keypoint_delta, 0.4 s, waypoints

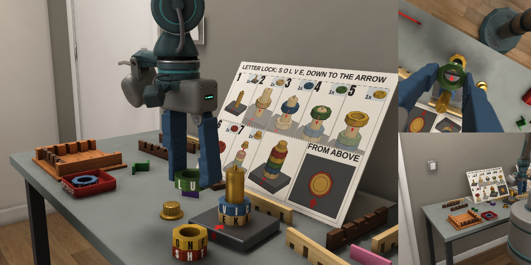R -30 214 612, 0 100 0, -73 0 68, 53. Base. Camera 340, 0 24 97, 100 0 0

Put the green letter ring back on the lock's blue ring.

R552475550493500507506499495 B500500500
